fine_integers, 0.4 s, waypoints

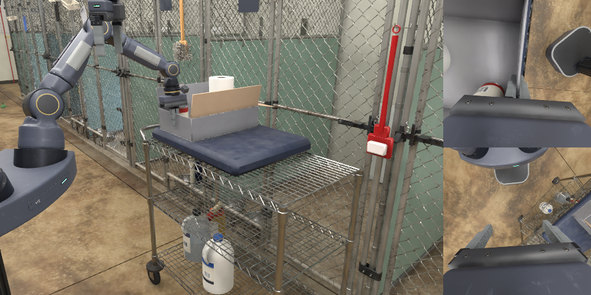R 374 52 1314, 0 0 -100, 0 100 0, 110. L 432 534 985, 8 -8 -99, -71 -70 0, 4. Camera 758 -886 1371, -9 94 -33, 100 9 0
37363,5154,131373,8,-31396,28,11000,43188,53447,98454,28574,-11888,1602,381

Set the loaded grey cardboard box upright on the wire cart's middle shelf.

38394,4084,129981,3396,-31457,-115,10300,44359,49928,99104,28946,-10602,1426,9
